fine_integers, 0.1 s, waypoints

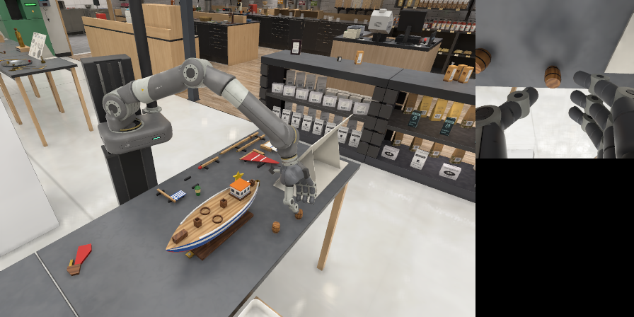R 722 452 73, 31 15 -94, -30 95 5, 47, tips 0 -37 176, 30 35 178, 0 34 178, -30 34 178. Base. Camera 1262 -191 776, -71 46 -53, 54 84 1
72228,45174,7305,-4204,27711,1409,4738,0,-3684,17580,3034,3495,17818,0,3384,17762,-3034,3418,17785,0,0,0

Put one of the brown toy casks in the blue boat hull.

72361,45102,5380,-4212,27708,1378,4797,0,-3718,17550,3034,3477,17744,0,3327,17763,-3034,3391,17792,-44,0,-3
